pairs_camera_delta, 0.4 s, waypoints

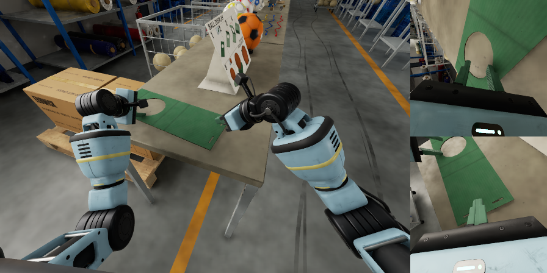R 47 -54 514, -54 9 84, 69 -53 50, 0. L -244 -111 611, 17 -13 98, -14 98 16, 36. Base. Camera 1204, 0 -68 -74

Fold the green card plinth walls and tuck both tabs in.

R: position x=+0 y=+0 z=+0 rotation rx=+0.0 ry=+0.1 rz=+0.0 | L: position x=-8 y=+66 z=-50 rotation rx=-1.7 ry=+0.0 rz=+0.0 grip=+1 | base forward=+0 left=+0 turn_left=+0.0
